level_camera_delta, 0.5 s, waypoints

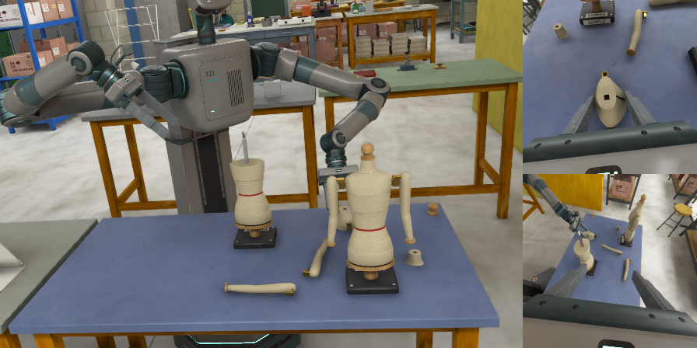R -276 329 1269, 67 74 -1, -2 0 -100, 108. L 191 737 1463, 2 81 -59, -100 0 -3, 68. Base. Camera 759, -4 36 93, 99 10 0

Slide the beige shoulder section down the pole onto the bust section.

R500500500500500500500 L495444499500502500489 B500500500
